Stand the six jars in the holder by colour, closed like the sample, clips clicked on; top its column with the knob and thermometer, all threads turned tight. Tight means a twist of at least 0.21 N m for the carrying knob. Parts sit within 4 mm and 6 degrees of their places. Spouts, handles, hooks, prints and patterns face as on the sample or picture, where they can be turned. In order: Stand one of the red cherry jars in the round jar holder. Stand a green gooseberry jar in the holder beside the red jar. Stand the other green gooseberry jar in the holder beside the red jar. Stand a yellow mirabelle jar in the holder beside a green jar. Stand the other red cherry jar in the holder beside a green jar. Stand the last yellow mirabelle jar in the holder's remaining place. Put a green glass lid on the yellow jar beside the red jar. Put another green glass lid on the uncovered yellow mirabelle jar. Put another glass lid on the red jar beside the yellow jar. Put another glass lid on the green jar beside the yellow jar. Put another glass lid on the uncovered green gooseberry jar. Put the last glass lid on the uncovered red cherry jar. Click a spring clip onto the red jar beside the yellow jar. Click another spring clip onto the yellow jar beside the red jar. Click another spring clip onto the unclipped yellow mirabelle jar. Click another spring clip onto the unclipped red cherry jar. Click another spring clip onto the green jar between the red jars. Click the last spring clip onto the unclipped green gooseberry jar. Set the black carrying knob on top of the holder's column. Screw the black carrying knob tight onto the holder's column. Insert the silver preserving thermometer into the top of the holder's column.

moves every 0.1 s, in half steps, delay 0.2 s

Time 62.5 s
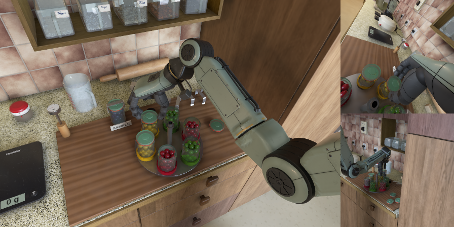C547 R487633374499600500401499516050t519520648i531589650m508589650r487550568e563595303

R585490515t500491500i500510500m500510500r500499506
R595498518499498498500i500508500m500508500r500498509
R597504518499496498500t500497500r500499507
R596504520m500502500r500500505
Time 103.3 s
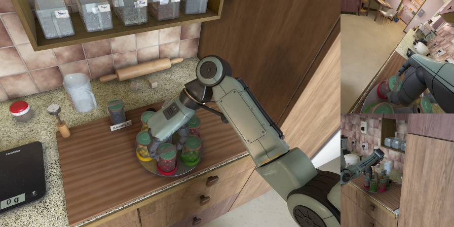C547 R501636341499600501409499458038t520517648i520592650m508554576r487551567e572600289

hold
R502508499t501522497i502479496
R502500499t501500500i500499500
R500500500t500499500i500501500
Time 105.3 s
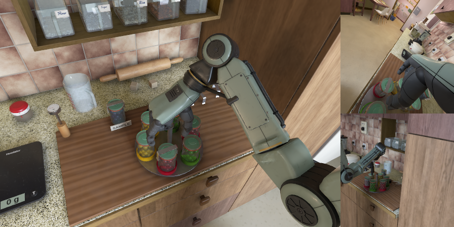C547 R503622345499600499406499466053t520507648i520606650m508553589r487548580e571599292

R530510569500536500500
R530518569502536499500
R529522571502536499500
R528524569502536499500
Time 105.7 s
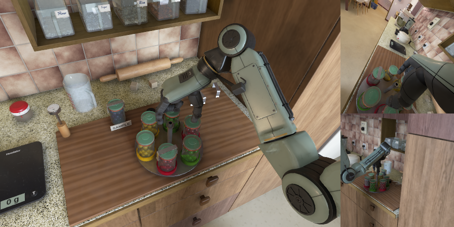C547 R509621360499600499400499492054t520507648i520606650m508553590r487548580e572598296

R529524568502536499500
R530524569502538499500
R530524569502538499500
R528524569502536499500
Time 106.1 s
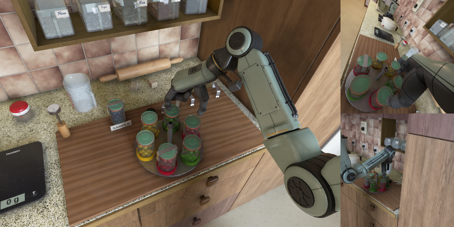C547 R516626375499600499402500520054t520507648i520606650m508553590r487548580e574598298

R528524569503536500500
R529524568503536500500
R530524569502536499500
R529524571502536499500
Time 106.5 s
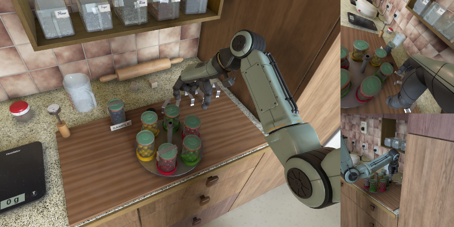C547 R522631390499600499411500546054t520507648i520606650m508553590r487548580e575597301

R528526569502536499500
R528526569503536498500
R528526569503536498500
R528526566502536499500
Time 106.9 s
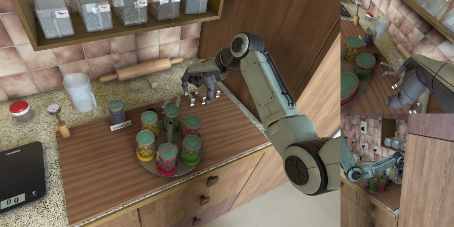C547 R529636405500600499427501569054t520507648i520606650m508553590r487548580e575595306

R527528562503534500500
R523528555503532500500
R515526538502524499500
R508522521503514498500
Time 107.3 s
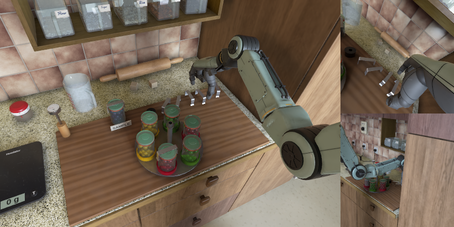C547 R535642420499600499448500585054t520507648i520606650m508553590r487548580e574593313

R503514508
R500506503502502499500
hold
hold
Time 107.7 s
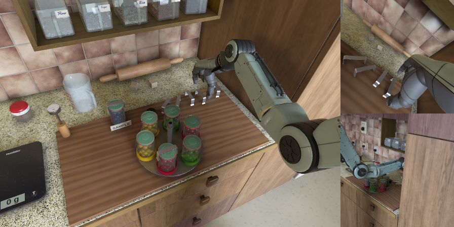C547 R537646424500600500456500590054t520507648i520606650m508553590r487548580e574591315

hold
R499516498t500506500i500495500
R498532497t500510500i500492500
R499532498t500512500i500490500
R500524500t500511500i500490500
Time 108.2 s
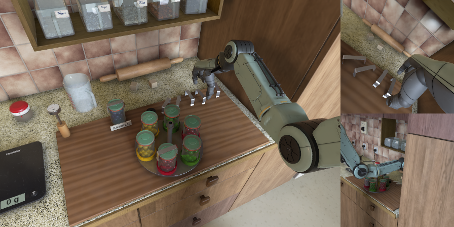C547 R536647424500600500456500590052t520508648i520605650m508553590r487548580e574591315

R502512499t500510500i500489500
Rt500503500i500496500
Rt501512499i502487499m500500497r500500497
Rt502522496i503477496m500499496r500500496
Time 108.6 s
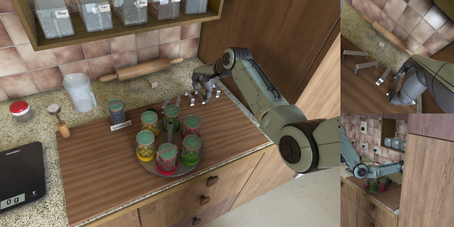C547 R536652424500600500456500590038t520518649i519596650m508553590r487548580e573591315

Rt502524496i503474496m500500496
Rt501526495i503473495m500500496r500500497
Rm500500496r500500497
R500500500m500500496r500500497
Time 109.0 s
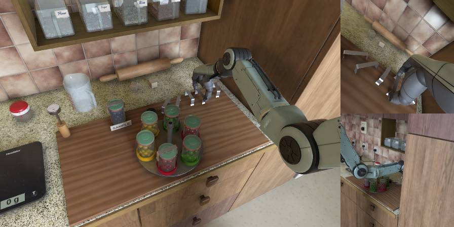C547 R536652424500600500456500590036t520519648i520595650m508552586r487548576e574591315

R499484498m500500496r500501497
R498462497500498500500m500500496r500501497
R492438489500486500500
R486424481500474500500m500501497r500501497
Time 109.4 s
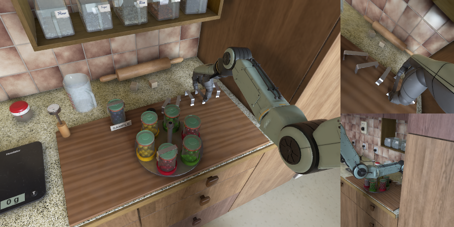C547 R536651424500600500456500590036t519519648i520595650m508553581r487549572e574591315

R478426469500466500500
R470436458498464501500
R461450447497462500500t502526495m500501499r500502499
R455462441497462500500
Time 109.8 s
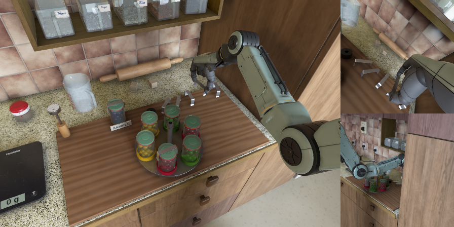C547 R533636420500600501442499581036t519519648i520595650m508553577r487550569e574592314

R451472436498462501500
R452478434498462501500
R451482432497462500500
R449484433497462500500
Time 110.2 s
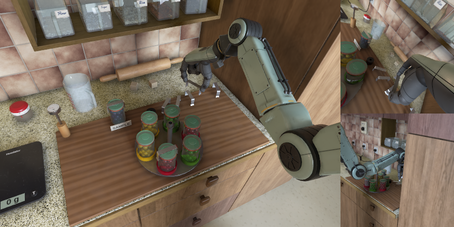C547 R524628407500600501422499562037t519519648i520595650m508554576r487552568e573593312

R449484433498462501500
R451484432498462501500
R451484432498464501500
R451484432498464501500
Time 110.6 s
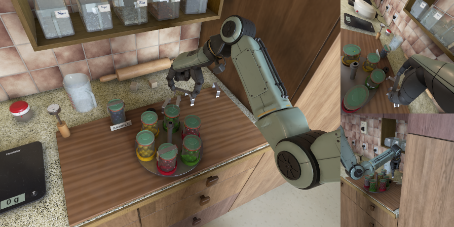C547 R513624393500600501407500538037t519519648i520595650m508554576r487552568e571594309

R451484432497462500500
R449484433497462500500
R449486433498462501500
R451488432498462501500
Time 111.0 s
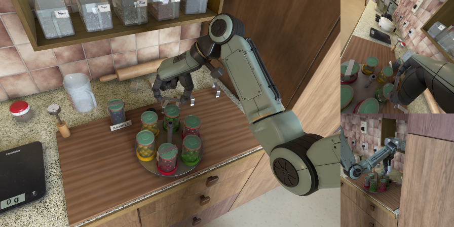C547 R503620378500600501401500511037t519519648i520595650m508554576r487552568e567594307

R451494432498462501500
R452504434500464500500
R457522444500466500500
R467536457497470500500
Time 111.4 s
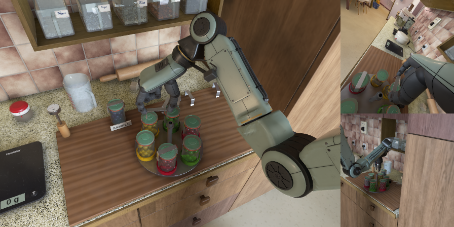C547 R492618363500600501402500482037t519519648i520595650m508554576r487552568e563594306

R482538476497478500500
R494530492498486501500
R499518498
R502508499500498500500
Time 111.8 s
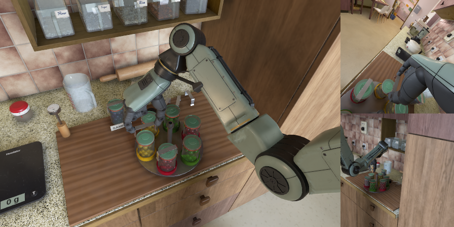C547 R485624353501600500408501461037t519519648i520595650m508554576r487552568e559593304

hold
hold
hold
hold
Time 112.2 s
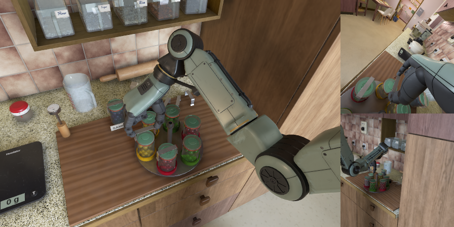C547 R485627353500600500409500458037t519519648i520595650m508554576r487552568e559593304

R500512500t504537491i505463491
R502528499498500501500t504540489i505460489
R502536499t504541489i505459489
R500536500
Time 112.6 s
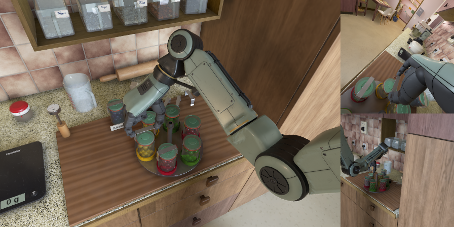C547 R485628353500600500409500458037t519519648i520595650m508554576r487552568e559593304

R500534500
R502530499
R502536499
R502544499
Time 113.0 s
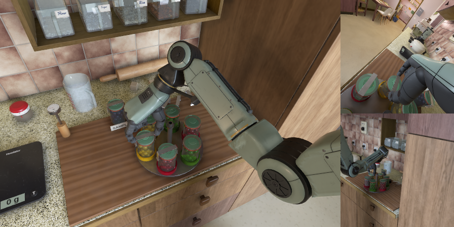C547 R485635353500600499409499458036t520519649i519595650m508554576r487552568e560594303

R502544499
R502542499
R502530499
R502518499498500497500
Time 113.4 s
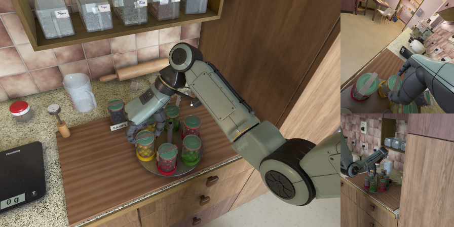C547 R485635353499600500409499458036t520520648i518595649m508554576r487552568e560594303

R502516499
hold
R502518499
hold
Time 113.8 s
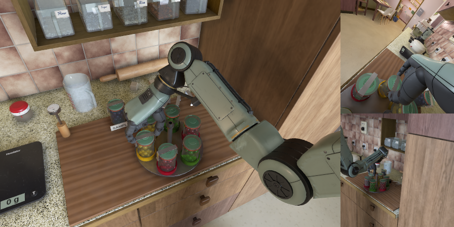C547 R485635353499600500409500458036t520519648i519595650m508554576r487552568e560594303

R502516499t502531493i505468493
R502508499t501511499i502489499
R502502499t500499500i500501500
R502500499
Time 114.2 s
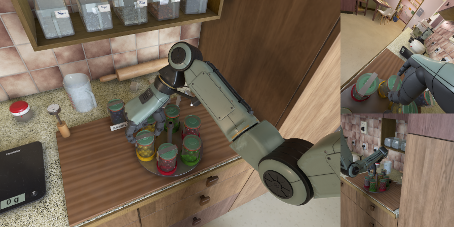C547 R485635353499600500409499458036t520519648i519595650m508554576r487552568e560594303

R502496499
R500482500t500499500i499500500
R501466502t500498500i500502500
R505446506500508500500t500493500i500506500m500499504r500498503
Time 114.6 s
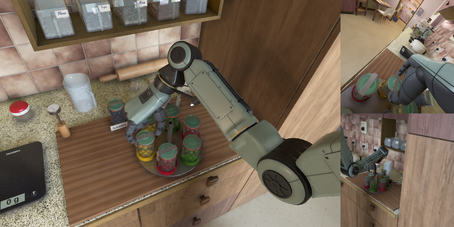C547 R485635353500600499409500458040t520517649i518597650m508554576r487552568e560594303

R509438516500516500500t500491500i501509500m500498508r500497507
R519450533500526500500t500491500i501508500m500498509r500497508
R528472549500534500500i501504500m500500507r500499507
R533494555500536500500i501500500m500500505r500500505
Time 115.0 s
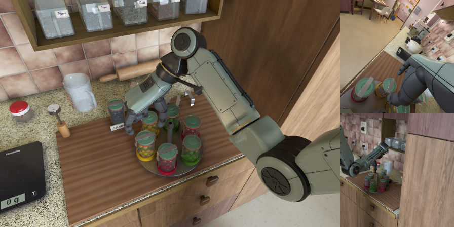C547 R486624355500600500407500464048t520511649i518603650m508553580r487550571e560594304

R533508555500536500500i500499500m500500504r500500503
R531518554500536500500
R531522554500536500500
R531524554502536499500r500500501
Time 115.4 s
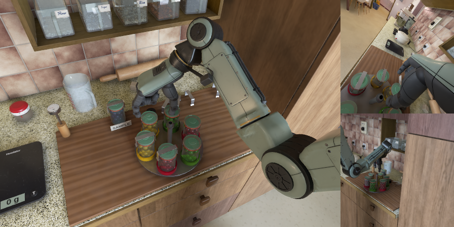C547 R493621366500600500401499490055t520506649i520606650m508552588r487549579e563594305

R530524552502536499500
R531524554502538499500
R531524554502538499500
R530526552502536499500
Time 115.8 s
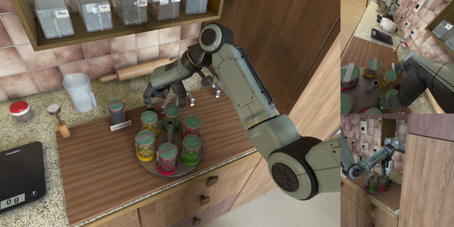C547 R499626378500600499401500517055t520506649i519606650m508552589r487549580e567595305

R530526552502536499500
R531524554503536500500
R530524552503536500500
R530526552502536499500
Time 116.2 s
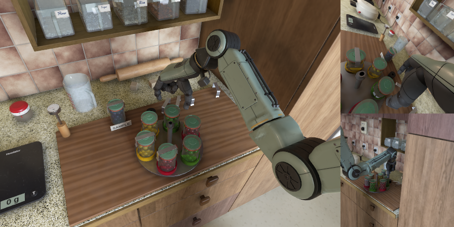C547 R506632390500600499410500544055t520506649i519606650m508552589r487549580e569595305

R531526554502536499500
R531524554502536499500
R530524552502538499500
R530524552502538499500
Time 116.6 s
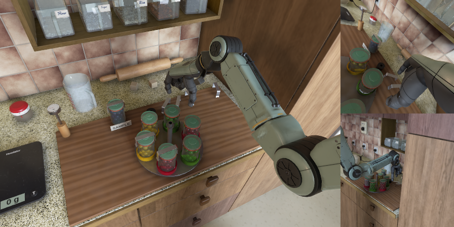C547 R513637401500600499426500567055t520506649i519606650m508552589r487549580e570595307

R530524552503536500500
R529522551503534500500
R526520546502530499500
R517514534502522499500
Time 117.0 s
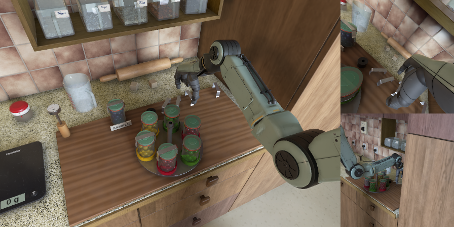C547 R520642413499600499447500585055t520506649i519606650m508552589r487549580e570593310

R511510522502514499500
R507506513502508499500
hold
hold
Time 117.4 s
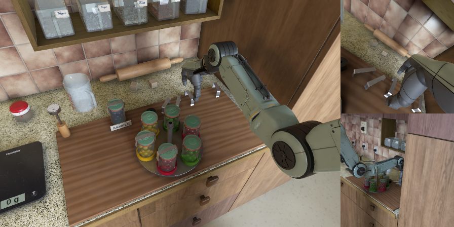C547 R525646421499600499463500593055t520506649i519606650m508552589r487549580e569591314

hold
R501516502500502500500t499504500i500495500
R501532504t499508500i500492500
R500532503t500510500i500490500
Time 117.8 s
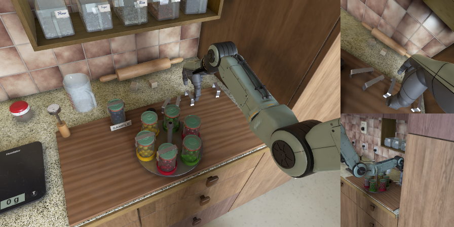C547 R525646422500600500464500593054t520506649i519606650m508552589r487549580e569591314

R500522500t500511500i500490500
R500512500t500511500i500489500
Rt500499500i500499500
Rt501508499i502491499m500500498r500500498
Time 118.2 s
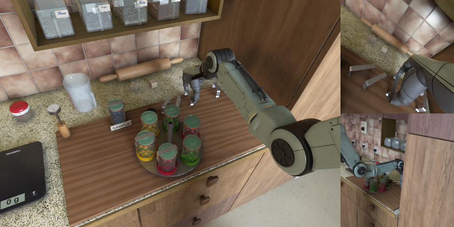C547 R525652422500600500465500594039t519516649i519595650m508552589r487549580e569591314

Rt502518497i503481497m500500496r500500496
Rt502525496i503475496
Rm500500496r500500496
Rt502527496i503474495m500500496r500500497
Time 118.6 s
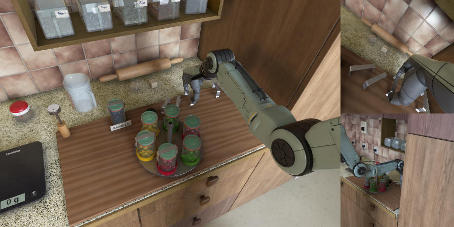C547 R525652422500600500465500594037t520517648i520593650m508552586r487549577e569591314

R500498497m500500496r500500497
R500482497m500500496r500501497
R499460498500496500500
R494444495500484500500m500500496r500501497
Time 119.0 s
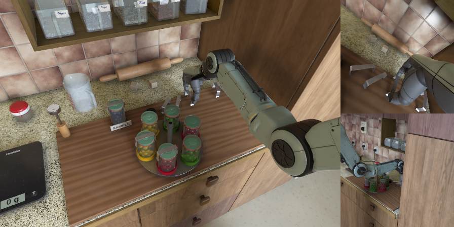C547 R525652422500600500465500594037t520517649i519593650m508552581r487549573e569591314

R489438488500470500500
R484442482500464500500m500501497r500501497
R481450477499462498500
R475456469499460498500
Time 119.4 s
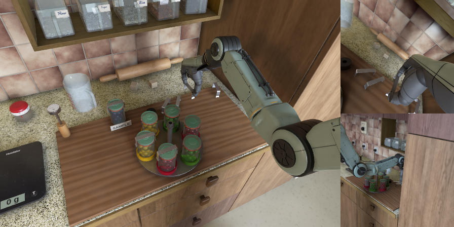C547 R523640420500600501451499587037t520517649i519593650m508552577r487550570e569591314

R471462464498460501500
R469468461498460501500
R465474459498462501500
R464480457498462501500
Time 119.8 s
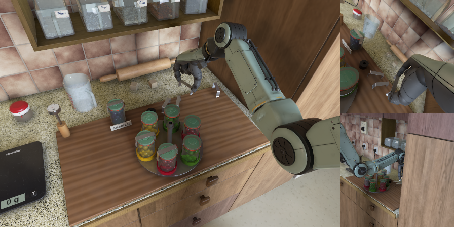C547 R518631413500600501428500569037t520517649i519593650m508553576r487551568e569591315

R463484455498460501500
R463486455498460501500
R463488455497462500500
R463488455499462498500
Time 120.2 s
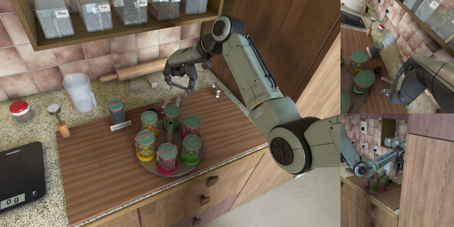C547 R510627403500600501411499545037t520517649i519593650m508553576r487551568e568591315

R463488455500462500500
R462488454498462501500
R462488454498462501500
R464490454498462501500
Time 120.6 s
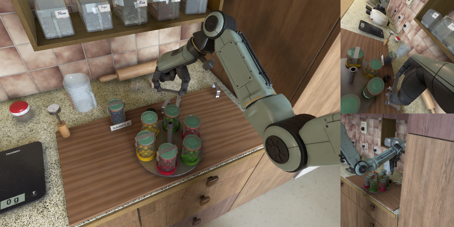C547 R502624393500600501402500518037t520517649i519593650m508553576r487551568e565590316

R464492454497462500500
R463496455497462500500
R463500455498462501500
R467506457500464500500
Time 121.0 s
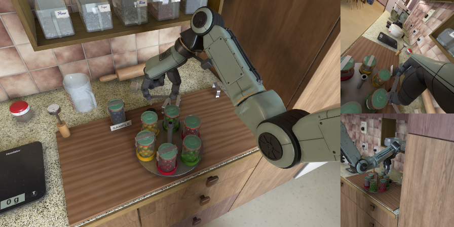C547 R494622383500600501401500488037t520517649i519593650m508553576r487551568e561588317

R471514464500468500500
R481520477498476501500
R493520490498484501500
R499512498
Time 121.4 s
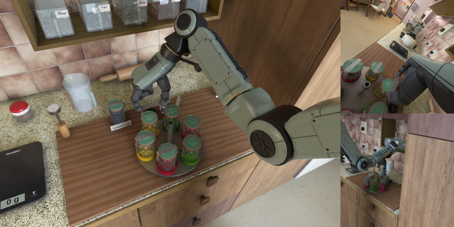C547 R487624375500600501407500463037t520517649i519593650m508553576r487551568e556586318

R500504500500498500500
hold
R499500498
hold
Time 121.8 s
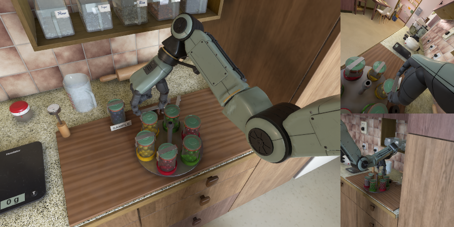C547 R487627374500600500409500458037t520517649i519593650m508553576r487551568e555585319

hold
R498514501497500500500t502532494i504469493m500501500r500501500
R498528501t503540490i505461489
R498536501t503541489i506460488
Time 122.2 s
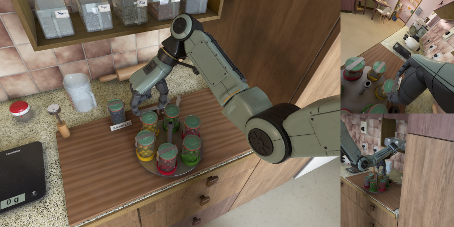C547 R486627374500600500409500458037t520517649i519593650m508553576r487551568e555585319

R497536500t503542489i507459488
R497534500r500500499
R500530500
R502536499
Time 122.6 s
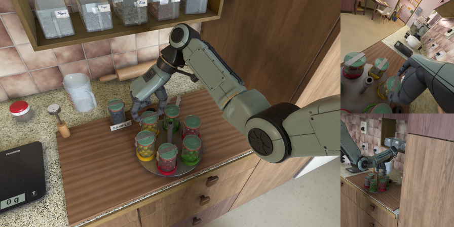C547 R486635374500600499409499458037t519518649i520593650m508554576r487552568e555585319

R502546499
R502546499
R502542499
R500530497
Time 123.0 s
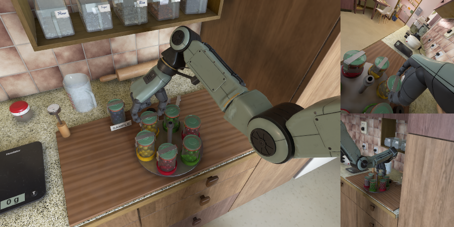C547 R486635374499600500409499459037t519517648i520593649m508554576r487552567e555585319

R500518497
R502518499
R502518499
hold
